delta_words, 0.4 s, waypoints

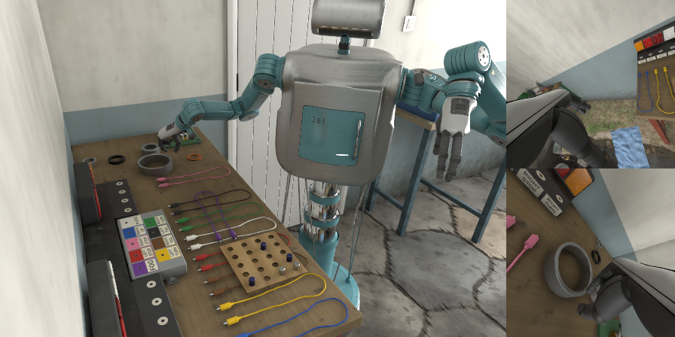R -311 662 1331, -2 94 34, -100 -2 -1, 12, tips 15 27 124, 15 66 125, 7 43 74. L 413 363 705, 0 100 0, 30 0 95, 96, tips 15 12 123, 21 -106 124, 4 -106 125. Base. Camera 1578, 1 49 87, 100 -3 0

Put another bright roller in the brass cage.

R right 26 down 1 near 154 tipnear 1 ccw 20 tipright 1 open 1t500500500i500500500m500500501 L right 0 B500500500
